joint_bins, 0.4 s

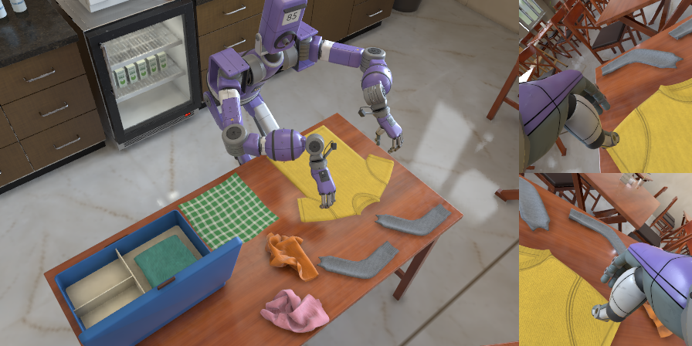R joints 118 36 -75 85 49 -82 63, 679 -173 84, 0 0 -100, 96 -27 0, 40, tips 15 19 125, 21 74 125, 4 74 126, -12 75 122. L joints 130 36 -81 89 59 -84 64, 662 154 150, 0 0 -100, -98 -22 0, 40, tips 15 -19 125, 21 -74 126, 4 -75 126, -12 -75 122. Torso joints 262. Base. Camera 1343 -1045 1486, -49 41 -77, 61 79 3

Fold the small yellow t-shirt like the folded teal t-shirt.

126 127 127 126 126 131 126 107 128 128 128 128 128 128 128 128 128 128 128 128 110 123 124 115 113 142 134 107 128 128 128 128 128 128 128 128 128 128 128 128 127 128 128 128
